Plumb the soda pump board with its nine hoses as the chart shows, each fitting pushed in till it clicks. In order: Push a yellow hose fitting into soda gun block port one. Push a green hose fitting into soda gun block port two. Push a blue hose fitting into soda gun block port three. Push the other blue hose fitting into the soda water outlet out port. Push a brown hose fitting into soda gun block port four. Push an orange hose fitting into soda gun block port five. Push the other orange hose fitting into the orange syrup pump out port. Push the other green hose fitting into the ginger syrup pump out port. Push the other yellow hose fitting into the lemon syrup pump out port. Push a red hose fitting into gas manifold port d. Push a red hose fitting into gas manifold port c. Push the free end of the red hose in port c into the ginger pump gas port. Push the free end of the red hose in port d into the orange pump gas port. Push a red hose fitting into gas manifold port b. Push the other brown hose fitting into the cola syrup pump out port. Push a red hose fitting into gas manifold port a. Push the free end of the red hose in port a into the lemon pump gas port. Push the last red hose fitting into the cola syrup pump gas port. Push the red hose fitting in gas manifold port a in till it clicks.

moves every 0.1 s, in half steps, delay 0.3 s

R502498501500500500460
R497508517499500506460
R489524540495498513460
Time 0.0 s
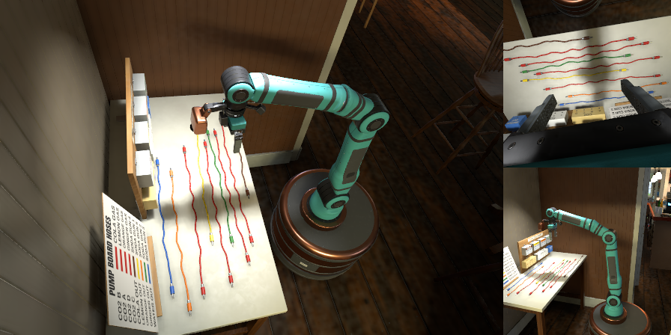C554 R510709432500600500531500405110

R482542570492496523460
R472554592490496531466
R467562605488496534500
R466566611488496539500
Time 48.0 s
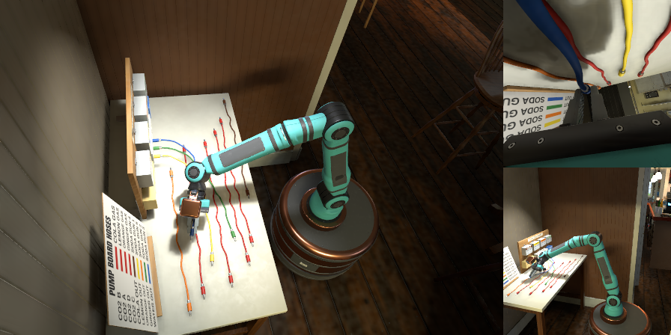C554 R480788381495557418600500494013

hold
hold
R498470533500508500500
R492442569500518500500
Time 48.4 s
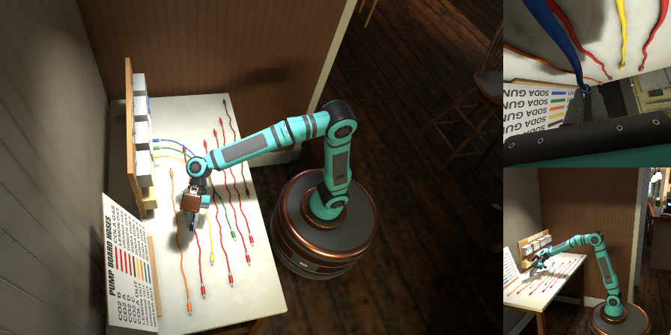C554 R479787382494557418600500493013

R488420601500524500500
R486418611500528500500
R485422613500528500500
R485424613502528501500
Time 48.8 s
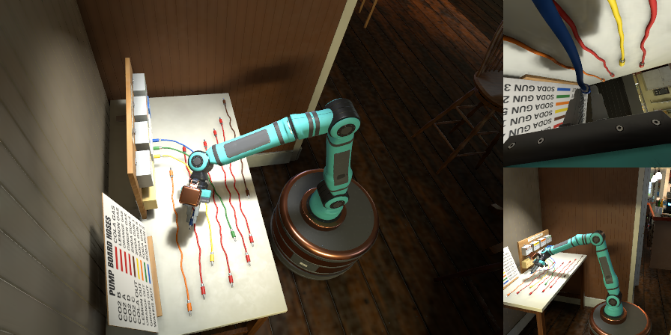C554 R478780391487557419599500485013

R487424614502526501500
R485426613502526501500
R486430616500528500500
R484436619500528500500
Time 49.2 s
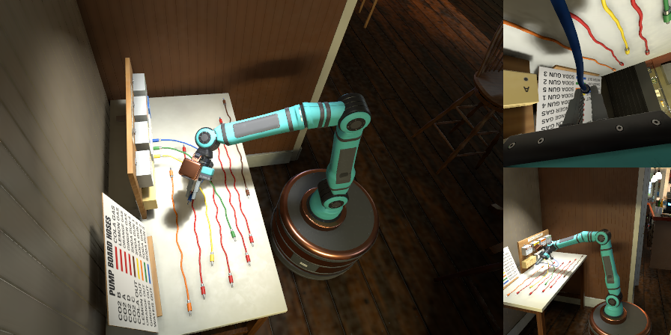C554 R475767411475557422595500469013

R481446625500528500500
R479460628502528501500
R477478632502528501500
R476490633502528501500
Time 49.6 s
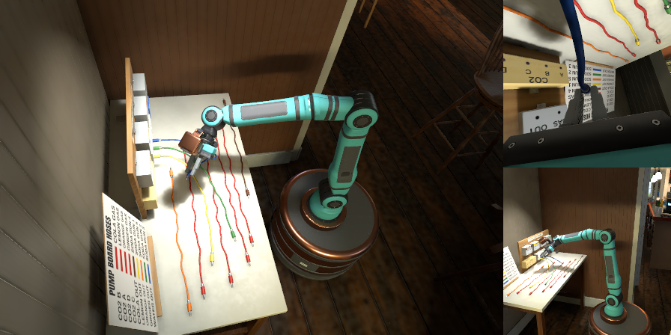C554 R472756431462556426589500454013

R475500635502528501500
R474506637502528501500
R474508637500528500500
R474508637500528500500
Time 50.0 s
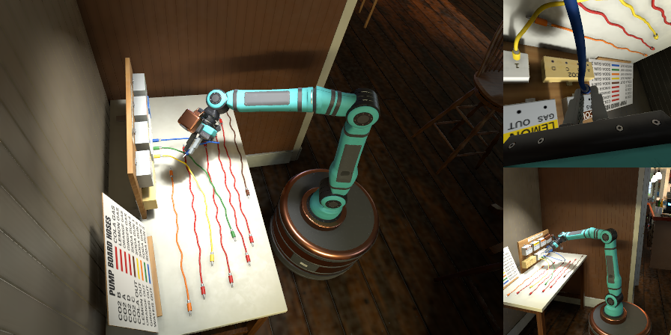C554 R468753454451556434580500441013

R474510637502528501500
R475510635503528499500
R475510635503528499500
R474510634502528501500
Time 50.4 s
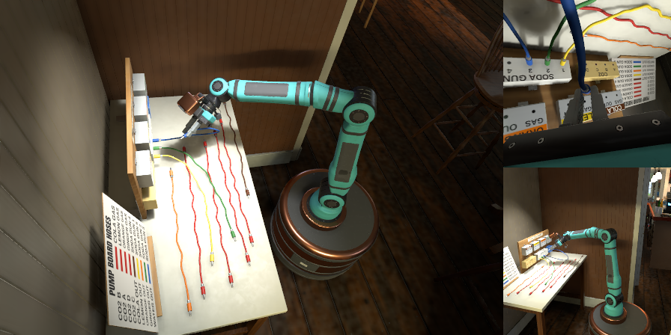C554 R464755477441556442570500428013

R469516634502528501500
R464526631502528501500
R456538624500528500500
R449548616500528500500
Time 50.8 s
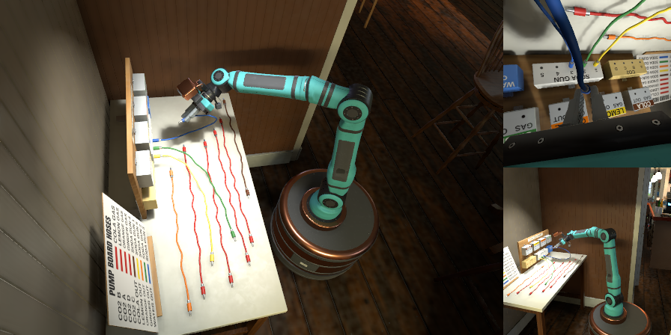C554 R459757500433556452558500418013

R439562606500528500500
R433572596502528501500
R424578584502528501500
R418578569502528501500
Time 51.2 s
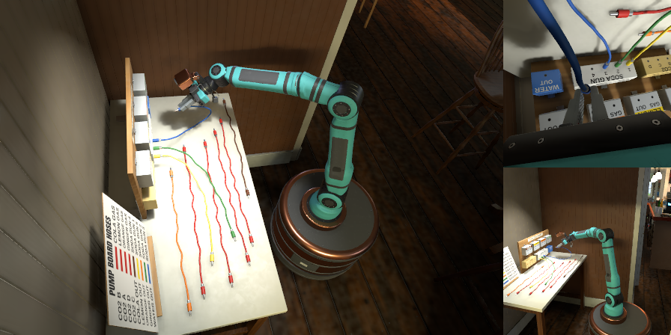C554 R449766523425557465542499409013

R412572547502526501500
R414560528502522501500
R427542508502516501500
R445526497
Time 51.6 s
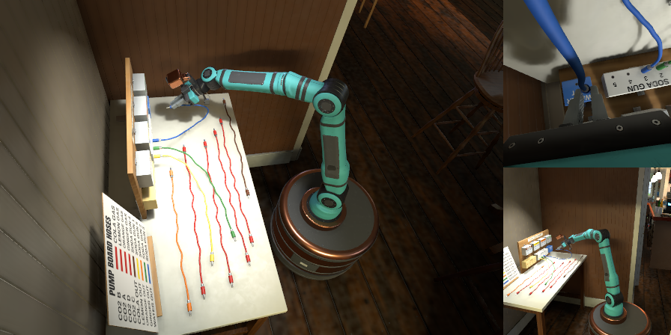C554 R437778534421557476529499404013

R467512493
hold
hold
hold
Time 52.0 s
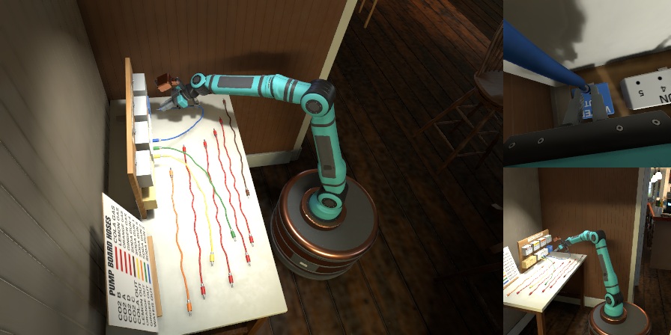C554 R426784535420557482522500402013

hold
R493494496498498503500
R483490493499498506500
R477490492
R475492491
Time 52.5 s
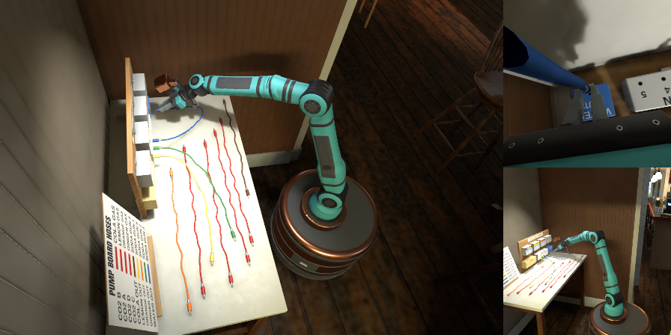C554 R426784535420556481522500403013

R477494492
R477496492
R477496492499500502500
R473500492
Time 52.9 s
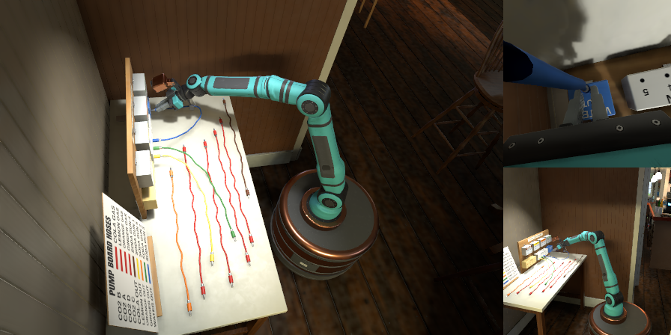C554 R421784533419555481523500403013

R477498492500500500500
R485496494
hold
R489498496
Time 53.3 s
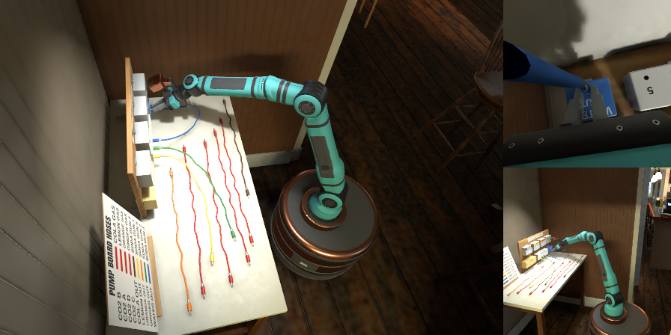C554 R418783533419555480523500403013

hold
hold
R497498496
R507498499501500503513
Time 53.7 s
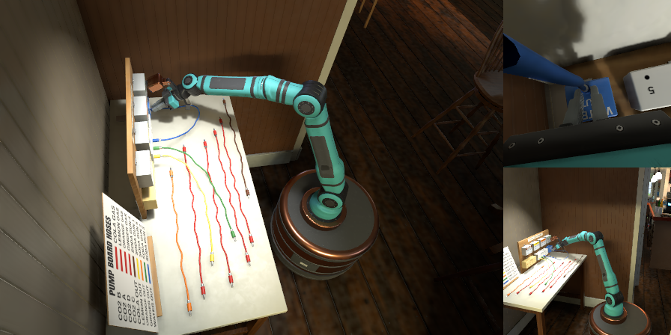C554 R418783533419556481523500403013

R510498499
R510498499500500500500
hold
R507494499
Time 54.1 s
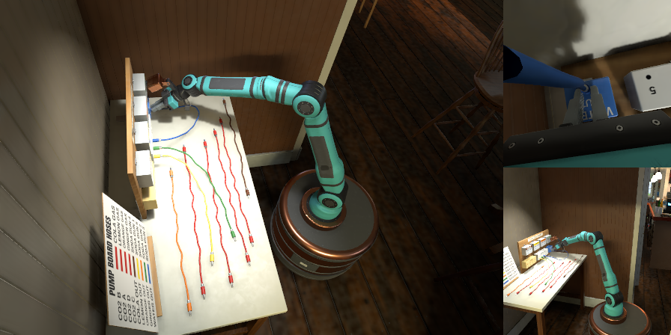C554 R418784532418554481523500403026

R523482504
R543468510500502500500
R560452515502514497500
R568444522502528492500
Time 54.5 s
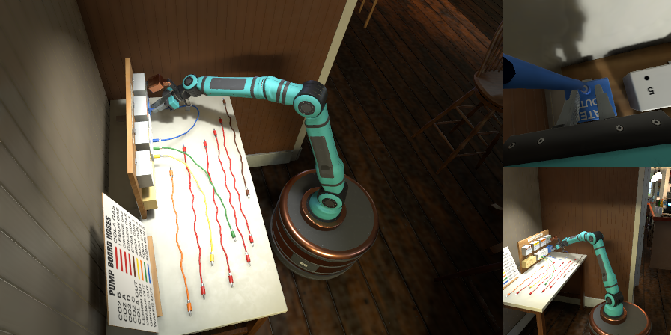C554 R420782533418555481523500403026

R571444524501538489500
R573452529501544487500
R577466534501546487500
R581478540501548487500
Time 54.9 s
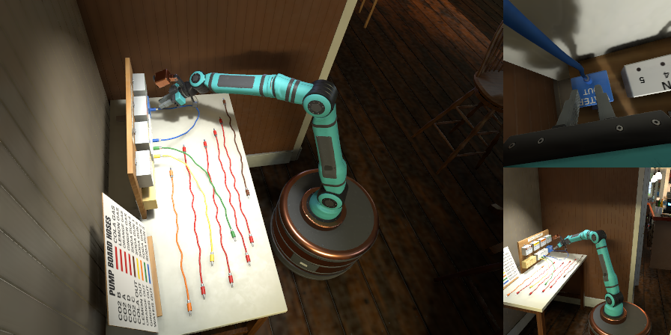C554 R429775536419557491510500401026

R584490542499548486500
R585500545499548486500
R584508547499548486500
R586514548496546486500
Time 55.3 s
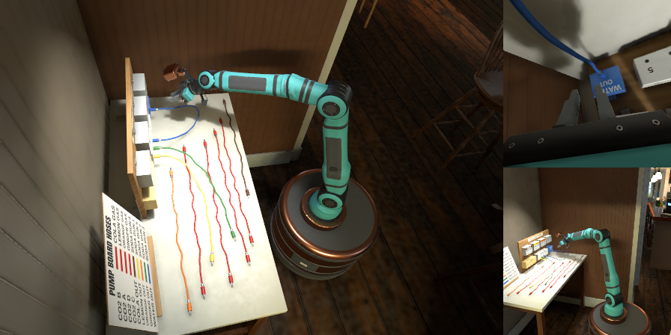C554 R444771543425565515480499402026

R586514548496548486500
R587516546494548485500
R585516545494548485500
R588516544493548487500
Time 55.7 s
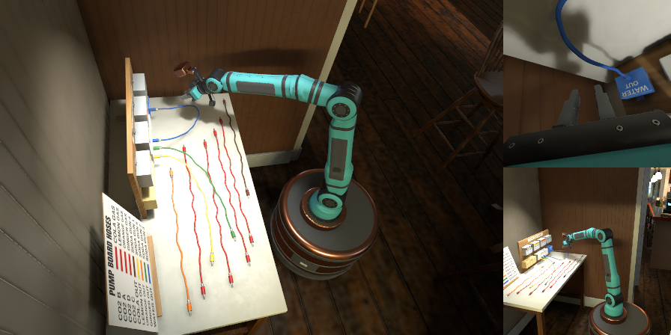C554 R458773551437571532454499411026

R588516544492548489500
R588516544491548488500
R588518544491548488500
R589518542490548490500
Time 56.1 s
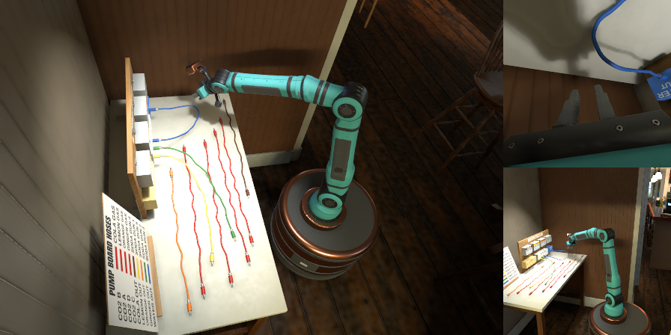C554 R471776558450576543434499425026

R587518541490548490500
R588520540489548491500
R584526538489548491500
R581532536488546493500
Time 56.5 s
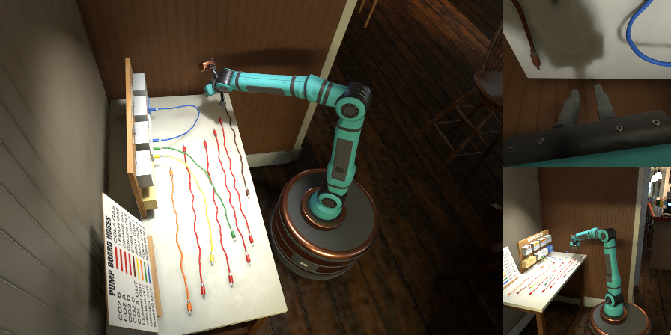C554 R485780565467581549416499446026

R570538530490538494500
R555540524491530495500
R534530512
hold
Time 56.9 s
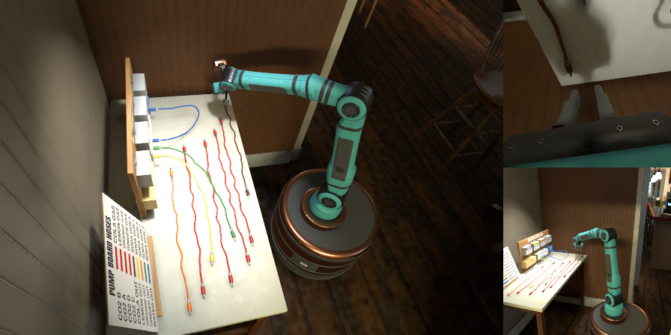C554 R499785572483585550405499470026

hold
R504498500498502499500
hold
hold
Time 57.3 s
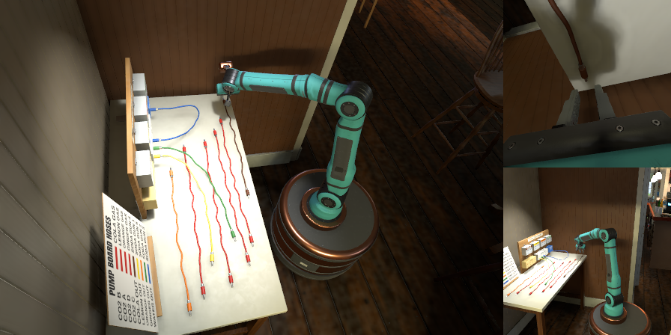C554 R503789573488586549403500477026

hold
R503506499512500502500
R502518501525500505500
R503526499535502508500
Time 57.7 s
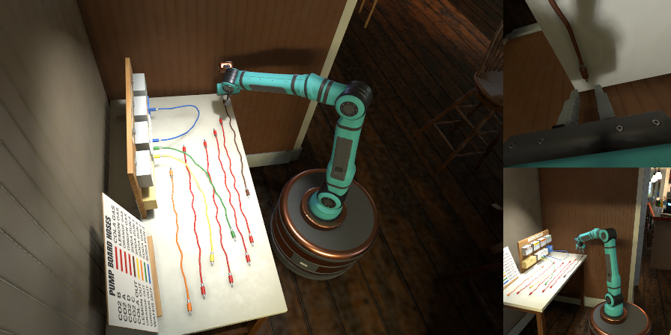C554 R503789573489587548403500477026

R502526501536502509500
R502526501538500510500
R501526503536500509500
R501526503536500509500
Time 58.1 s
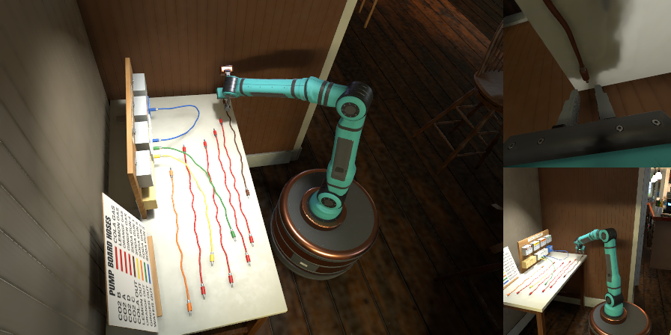C554 R503793574486575564402500479026

R501526503535502508500
R502524501526500507500
R500522500
R503514499
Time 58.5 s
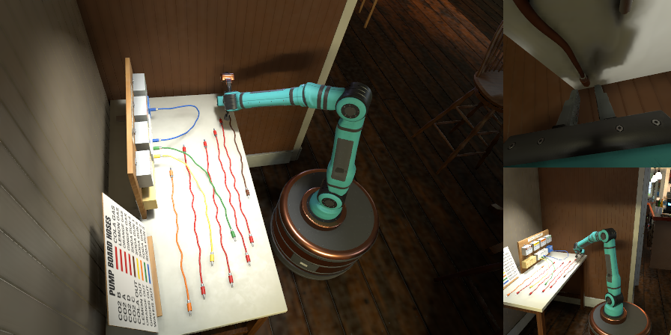C554 R503798574484562577402500479026

R503508499
hold
hold
R503498499500500500474
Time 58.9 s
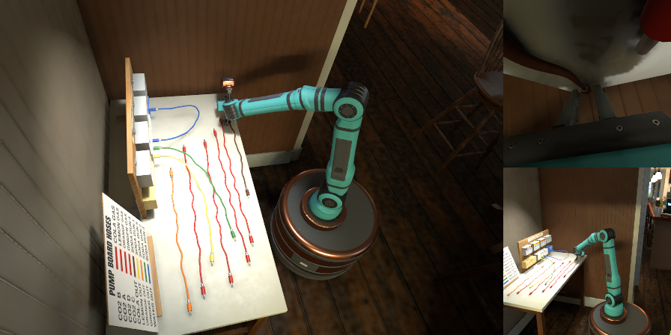C554 R503801575482556581402500479026

hold
hold
hold
R501494498
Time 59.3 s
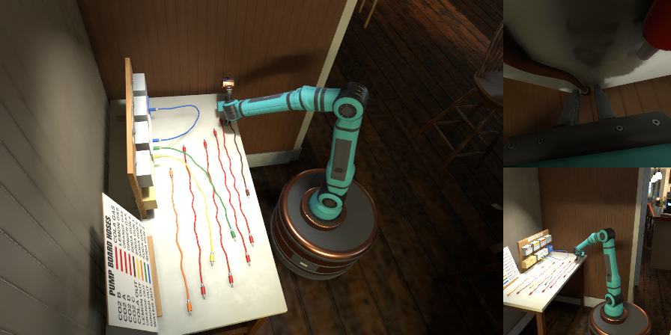C554 R503801574482557581402500479013

R501476498
R497454494500494500500
R484434480500482500500
R469426460500468500500
R453434440500458500500
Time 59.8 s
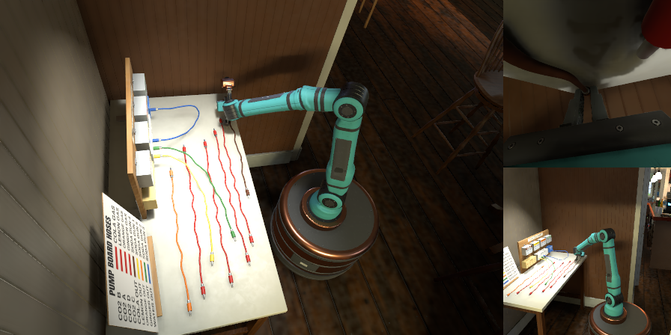C554 R503800574482557581402500478013

R445446426500452500500
R438460418499450502500
R435468411499450502500
R434474409499450502500
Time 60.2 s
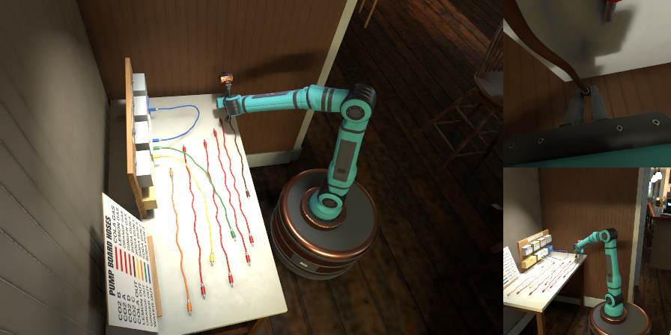C554 R497789568468557576408501461013

R434476409499450502500
R434478409499450502500
R435476407499450502500
R436478405499450502500
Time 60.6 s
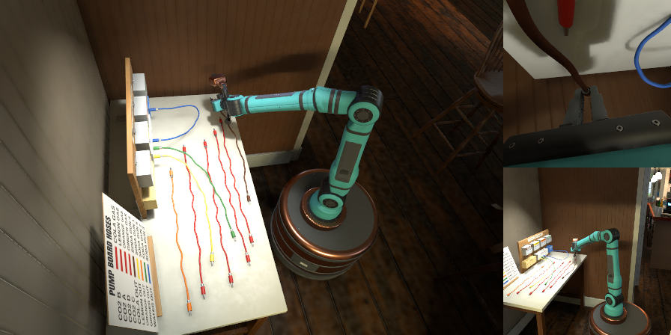C554 R484784551446557562425501434013

R437478408500450500500
R444482416500456500500
R449484426499460502500
R455488434499466502500
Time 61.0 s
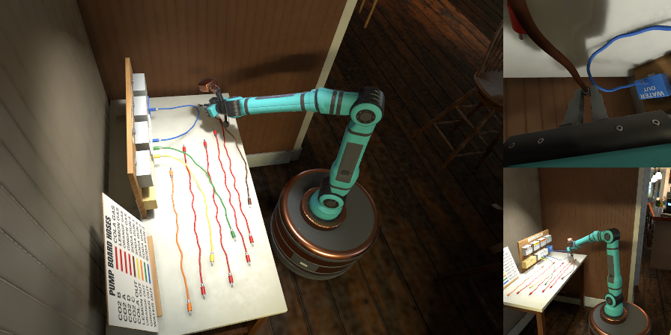C554 R474781538432557547444501417013

R459492443499470502500
R460494448499472502500
R464498453500474500500
R466498454500474500500
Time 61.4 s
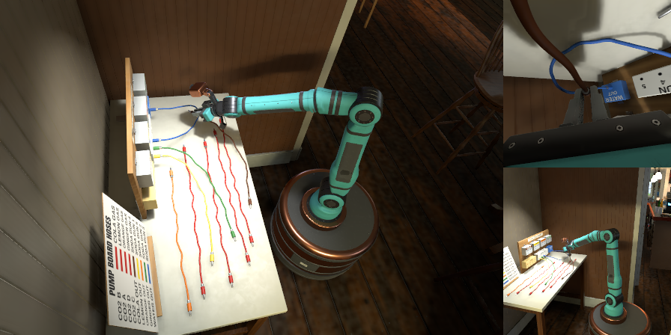C554 R465778525424557530464501407013

R464500450500472500500
R460502448499470502500
R455504445499470502500
R447508439500464500500
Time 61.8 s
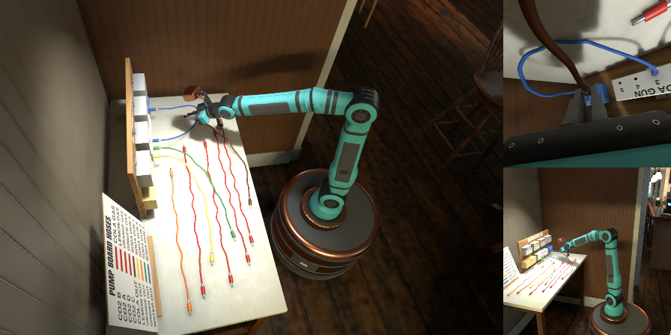C554 R459779518420557518478501402013

R437510433500458500500
R427514434499454502500
R421516440499454502500
R428514456499464502500
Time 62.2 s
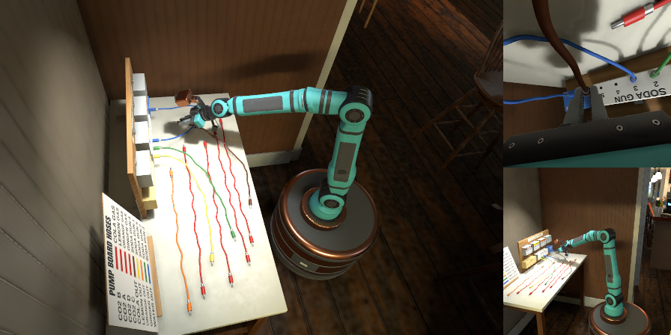C554 R451780508418557503497501400013

R443512471
R465506485
hold
hold
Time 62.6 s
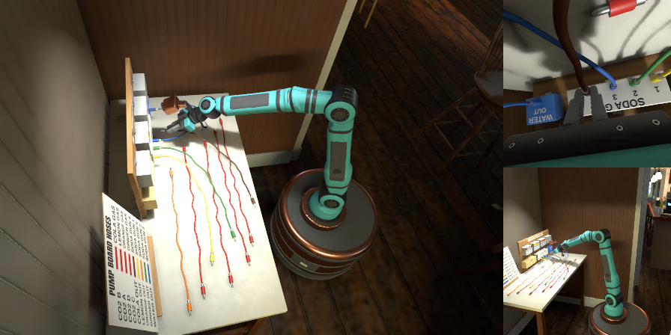C554 R437784499420557484520501402012

R501498498
hold
hold
hold
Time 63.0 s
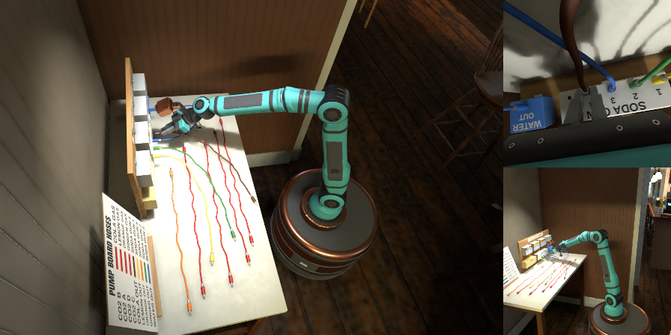C554 R434784498420557482522501403012

R495494497498498503500
R486492497498498508500
R478494495
R476496494
R477496492499500502500
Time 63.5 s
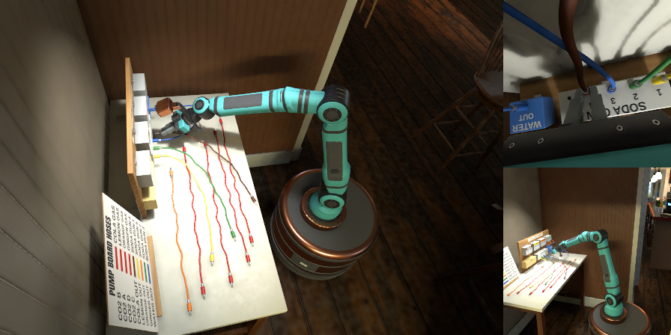C554 R434784498419556481523500403012

R477496492
R475494491499500502500
R473496492
R479494493
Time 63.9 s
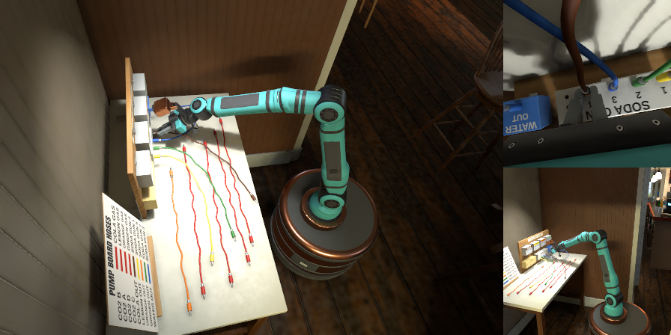C554 R429784497418554481523500403013

R481492494501500503500
hold
R490494497
hold
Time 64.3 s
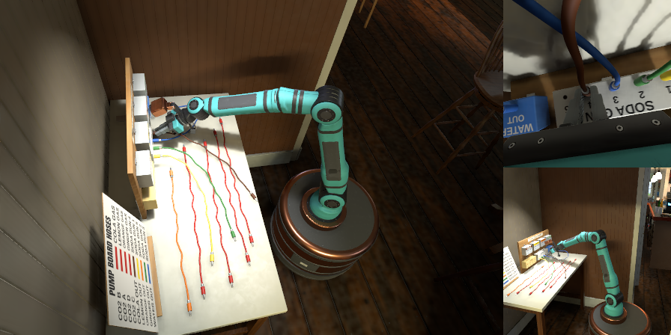C554 R427784496419555481523500403013

hold
R495494497
R501494498500500504514
hold
R504494497
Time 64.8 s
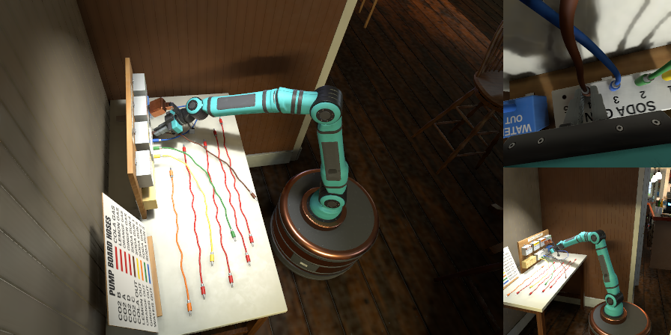C554 R426784496419556481523500403013

R505494498498500503500
R509492500
R523482504
R541470509500502500500
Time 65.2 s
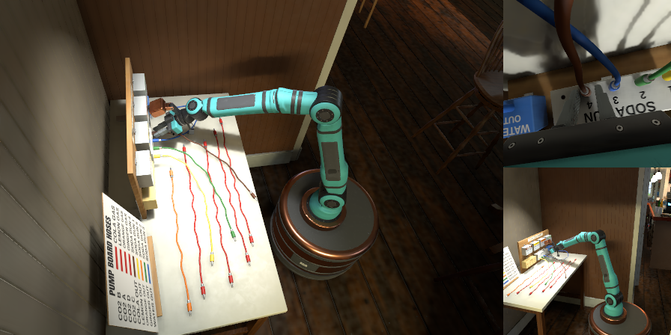C554 R426784496418554481523500403027

R556456515502512497500
R561452518502524492500
R558454516501532489500
R551458510501534489500
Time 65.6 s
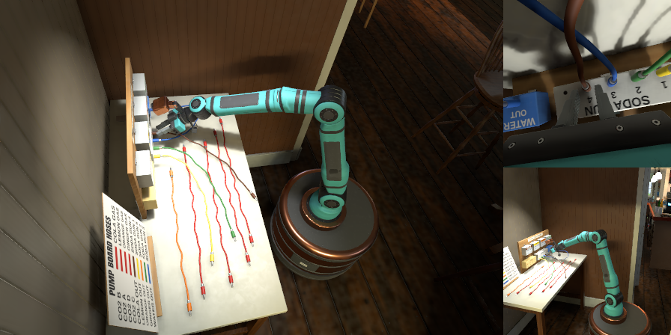C554 R432780498418554482521500402027

R545464502501534489500
R540468490501532489500
R537474479501532489500
R534480468499532490500
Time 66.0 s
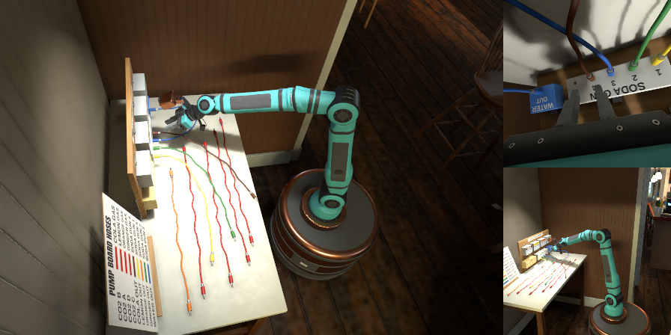C554 R441774500420559498502500400027

R530488459499534490500
R528492454499536490500
R526496446498540487500
R526496441498544487500
